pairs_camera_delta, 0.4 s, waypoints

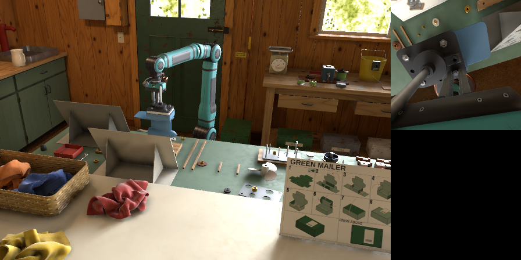R -229 -159 2000, -2 91 41, -94 -16 30, 13. Base. Camera 967, 2 -91 -41

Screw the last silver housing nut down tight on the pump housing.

position x=-1 y=-1 z=+0 rotation rx=+0.4 ry=-17.3 rz=-7.9 grip=+15 | base forward=+0 left=+0 turn_left=+0.0
